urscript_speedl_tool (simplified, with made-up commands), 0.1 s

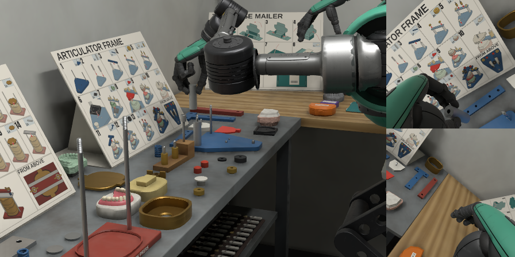R 374 247 1874, 0 100 0, -93 0 38, 96, tips 15 -12 123, 21 106 124, 4 106 125, -13 107 122, -28 104 102. L -4 329 1564, 1 100 0, 94 -1 -34, 12, tips 15 -33 124, 24 -60 125, 6 -61 125, -10 -43 56, -22 -42 51. Base. Camera 479, 0 27 96, 100 1 0

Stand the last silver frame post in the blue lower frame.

right: speedl(in_tool([0.000, 0.000, 0.000, 0.00, 0.00, 0.00]), a=5)
right: rq_move(0)
right: set_thumb([0.000, 0.000, 0.000])
right: set_index([0.000, 0.000, 0.000])
right: set_middle([0.000, 0.000, 0.000])
right: set_ring([0.000, 0.000, 0.000])
right: set_little([0.000, 0.000, 0.000])
left: speedl(in_tool([0.182, 0.064, -0.040, 0.00, 0.00, 0.00]), a=5)
left: rq_move(255)
left: set_thumb([0.000, 0.000, 0.000])
left: set_index([0.000, 0.000, 0.000])
left: set_middle([0.000, 0.000, 0.000])
left: set_ring([0.000, 0.000, 0.000])
left: set_little([0.000, 0.000, 0.000])
set_base([0.000, 0.000, 0.00])
